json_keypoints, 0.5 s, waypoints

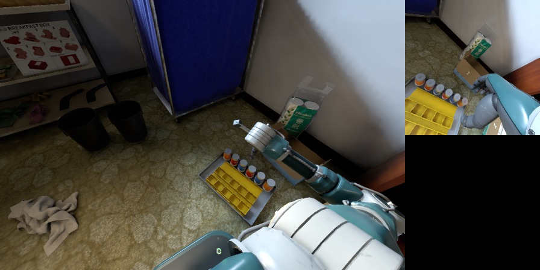R 336 -437 407, 0 0 -100, 22 -97 0, 65, tips 15 7 124, 21 87 125, 4 87 125, -12 88 122, -27 90 109. Base. Head -28 48. Camera 120 -40 944, 59 -31 -74, -47 -88 0
{"arm": {"points": [336.6, -437.2, 527.4, 326.5, -395.3, 407.5, 345.6, -478.7, 407.3], "thumb": [15.1, 6.6, 124.1], "index": [20.8, 86.9, 125.3], "middle": [4.3, 87.2, 125.4], "ring": [-12.4, 88.1, 121.7], "little": [-27.2, 89.7, 109.0]}, "base": [0.0, 0.0, 0.000], "head": [-0.490, 0.837]}

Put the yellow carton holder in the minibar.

{"arm": {"points": [336.5, -437.4, 527.2, 326.5, -395.2, 407.3, 345.7, -479.1, 407.1], "thumb": [15.2, 6.3, 124.1], "index": [20.8, 87.1, 125.3], "middle": [4.3, 87.1, 125.3], "ring": [-12.4, 87.9, 121.7], "little": [-27.2, 89.7, 109.1]}, "base": [-0.1, 11.5, 0.107], "head": [-0.488, 0.835]}
